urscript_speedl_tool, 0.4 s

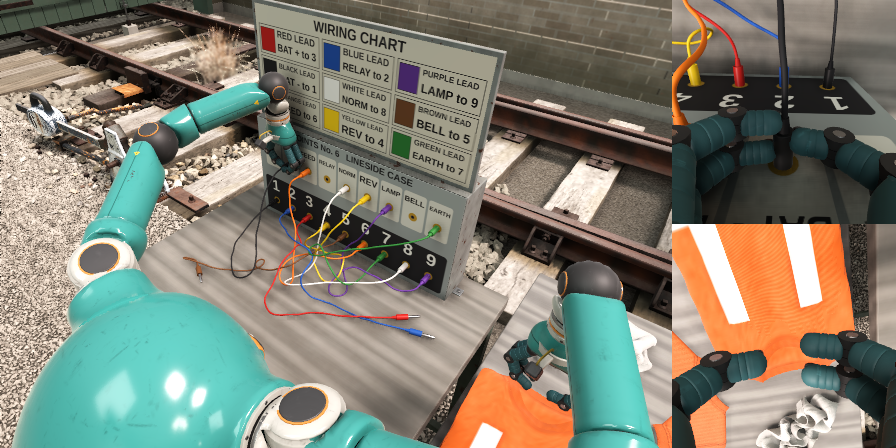R 335 671 426, 0 100 -1, -66 0 75, 21, tips 0 -20 129, 12 18 131, -12 19 130. L -130 659 1082, 5 100 7, -77 0 64, 5, tips 0 12 128, 12 -9 129, -12 -12 131. Base. Camera 1705, 1 62 79, 100 -1 0

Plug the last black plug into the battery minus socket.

speedl(in_tool([0.000, 0.000, 0.000, 0.00, 0.00, 0.00]), a=5) # right
rq_move(212) # right
set_thumb([0.000, 0.000, 0.000]) # right
set_index([0.000, 0.000, 0.000]) # right
set_middle([0.000, 0.000, 0.000]) # right
speedl(in_tool([0.000, 0.000, 0.000, 0.00, 0.00, 0.00]), a=5) # left
rq_move(209) # left
set_thumb([0.000, 0.070, 0.040]) # left
set_index([0.000, -0.069, 0.028]) # left
set_middle([0.000, -0.067, 0.029]) # left
set_base([0.000, 0.000, 0.000])
